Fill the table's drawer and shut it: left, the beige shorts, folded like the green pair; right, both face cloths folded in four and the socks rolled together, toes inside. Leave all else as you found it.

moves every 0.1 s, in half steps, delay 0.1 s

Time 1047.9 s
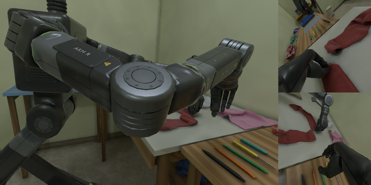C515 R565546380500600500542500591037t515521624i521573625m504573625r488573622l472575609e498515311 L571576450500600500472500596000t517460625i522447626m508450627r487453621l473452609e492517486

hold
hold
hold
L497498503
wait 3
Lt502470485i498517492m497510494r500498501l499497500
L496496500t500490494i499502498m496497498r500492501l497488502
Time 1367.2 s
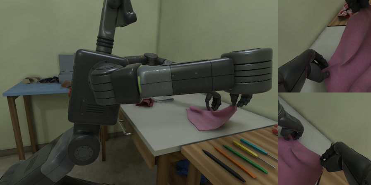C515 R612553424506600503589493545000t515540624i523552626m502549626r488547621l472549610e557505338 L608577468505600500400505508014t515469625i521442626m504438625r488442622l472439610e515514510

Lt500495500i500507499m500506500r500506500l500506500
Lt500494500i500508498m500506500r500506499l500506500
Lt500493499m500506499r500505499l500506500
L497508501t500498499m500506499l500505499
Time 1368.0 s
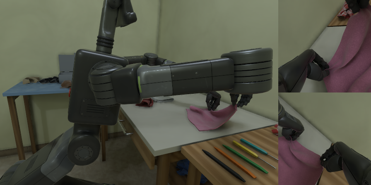C515 R612553424506600503589493545000t515540624i523552626m502549626r488547621l472549610e557505338 L608577468505600500400505508002t514466625i521450626m504450626r488453621l472451609e515514510

Lt503472489i498515493m500506496
Lt505464484i497520491m501509496
L497506501i496519491m501508496
Lm501509495
L497508501t505466484i496519491
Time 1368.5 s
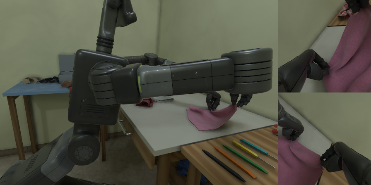C515 R612553424506600503589493545000t515540624i523552626m502549626r488547621l472549610e557505338 L608577468505600500400505508000t514463624i523451625m504449625r488453621l472451609e515514510

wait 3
L497506501
hold
hold
L497498503500498500500
L494492504500496500500
L493482506500494500500
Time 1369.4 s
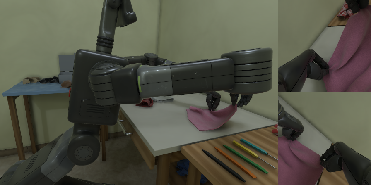C515 R612553424506600503589493545000t515540624i523552626m502549626r488547621l472549610e557505338 L608577468505600500400505508000t514462624i522451625m504449625r488453621l472451609e515514510

L490474507
L489468506500496500500
L488468508498494499500
L485464509498492499500
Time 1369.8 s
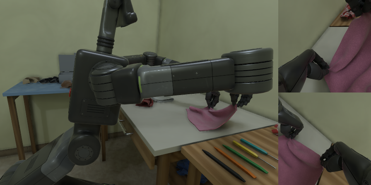C515 R612553424506600503589493545000t515540624i523552626m502549626r488547621l472549610e556505338 L607573469505600500400505504000t514462624i522451625m504449625r488453621l472451609e514511512

R497496501500502500500 L483462512501492498500
R497494503 L479454512501492498500
R495492502 L474452514500492500500e483470514
R496490500 L473448516500492500500
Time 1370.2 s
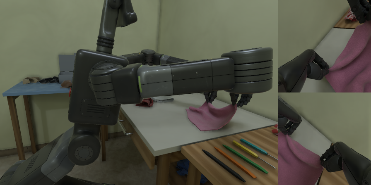C515 R612552424506600503590493544000t515540624i523552626m502549626r488547621l472549610e557505338 L604565471506600500400506499000t514462624i522451625m504449625r488453621l472451609e511507515

R494488499500502500500 L472446514500492500500
R494486499 L474444510501492498500
R494484499 L476446504501492498500
R492476499501502498500 L482444501
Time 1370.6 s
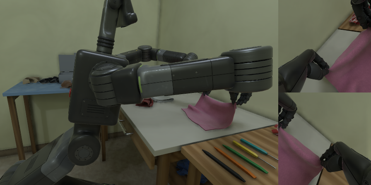C515 R611550425506600503590493543000t515540624i523552626m502549626r488547621l472549610e556504338 L598554474507600500400507493000t514462624i522451625m504449625r488453621l472451609e506501519

R490466498502502496500 L484442497499498497500e486470502
R486452496502500495500 L484440497500500496500
R485440495e491474491 L485436495501500494500
R483430494502500496500e488466492 L485436495
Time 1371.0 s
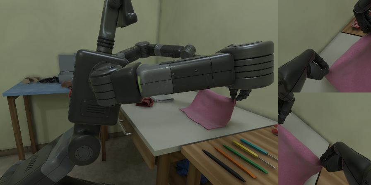C515 R610544424508600504590491542000t515540624i523552626m502549626r488547621l472549610e555502337 L595543474509600500401509490000t514462624i522451625m504449625r488453621l472451609e502495520

R485428495502500495500e489466495 L485438495502500496500
R485434495 L488442497500500496500
R486440496502500496500 L488450497500500496500
R490444498502500496500 L490450498
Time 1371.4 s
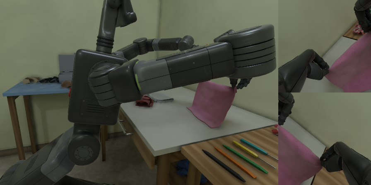C515 R607530423511599505590488542000t515541624i523552626m502549626r488547621l472549610e553495335 L592531473512599501401512490000t514462624i522451625m504449625r488453621l472451609e500490520

R492452499 L490452498501500498500
R490456498 L492456499501500498500
R490456498501500498500 L493456497
R492458499 L492458499501500498500
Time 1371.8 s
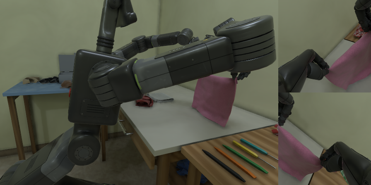C515 R605520423513599506590486542000t515541624i523552626m502549626r488547621l472549610e552491335 L591521473514599501401514491000t514462624i522451625m504449625r488453621l472451609e498487519

R494462499501500498500 L492460499502500496500
R494462499e492482503 L492464499e494484495
R495466498501500498500 L495464498499500497500e494482493
R495466498502500496500 L495468498
